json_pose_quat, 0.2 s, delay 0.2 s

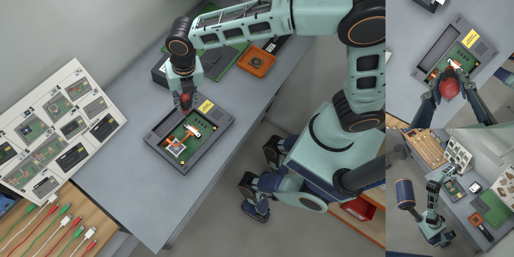R 462 240 190, 0 0 -100, -61 -79 0, 31. Base. Camera 177 574 884, 27 -36 -89, -79 -61 0
{"arm": {"position": [0.462, 0.240, 0.190], "rotation": [0.002, 0.946, -0.324, 0.000], "gripper": 0.031}, "base": [0.000, 0.000, 0.000]}

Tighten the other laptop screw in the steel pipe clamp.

{"arm": {"position": [0.462, 0.238, 0.191], "rotation": [0.004, 0.990, 0.138, 0.000], "gripper": 0.000}}
